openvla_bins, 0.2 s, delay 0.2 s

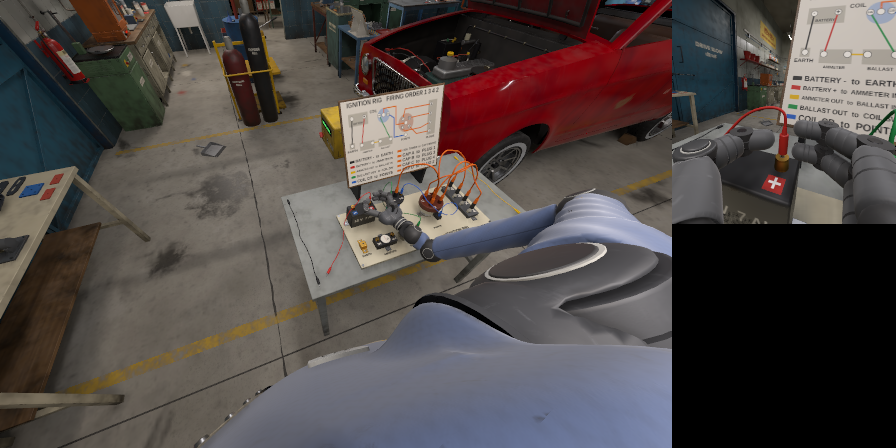R 159 -123 1044, -59 -64 50, 81 -47 35, 20, tips 0 -22 159, 15 20 160, -15 21 161. Base. Camera 1722, 0 -61 -79

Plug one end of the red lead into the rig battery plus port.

128 127 129 128 128 128 34 128 128 128 128 128 128 128 128 128 128 128 128
